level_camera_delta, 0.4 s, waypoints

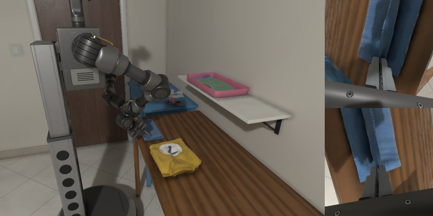R -90 659 1165, 58 67 46, 66 -72 22, 3. L -157 658 1383, 73 68 3, -66 72 -23, 3. Base. Camera 699, 0 38 93, 100 -1 0

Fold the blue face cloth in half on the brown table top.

R491505498500500500501 L495506499500500500501 B500500500
